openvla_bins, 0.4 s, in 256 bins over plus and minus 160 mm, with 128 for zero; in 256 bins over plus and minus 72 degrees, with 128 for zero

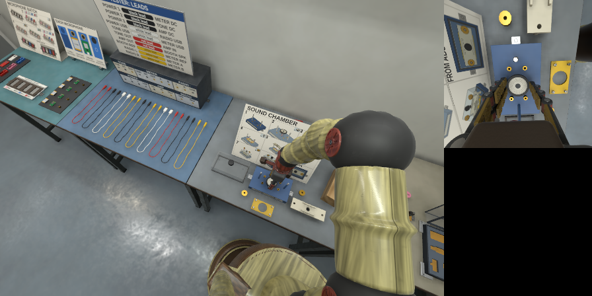R 247 162 963, 0 48 88, -41 80 -43, 54. Base. Camera 986, 0 -47 -88

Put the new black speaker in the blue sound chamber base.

128 131 134 128 128 128 85 128 128 128
